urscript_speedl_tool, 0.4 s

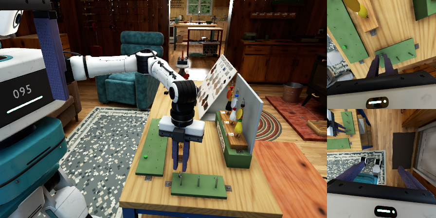R -185 118 243, 0 100 0, -29 0 -96, 128. L 54 458 529, 0 100 0, 95 0 -30, 18. Base. Camera 1318, 0 43 90, 100 0 0

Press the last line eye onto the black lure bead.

speedl(in_tool([0.000, 0.000, 0.000, 0.00, 0.00, 0.00]), a=5) # right
rq_move(0) # right
speedl(in_tool([0.000, 0.001, 0.062, 0.00, 0.00, 0.00]), a=5) # left
rq_move(219) # left
set_base([0.000, 0.000, 0.000])
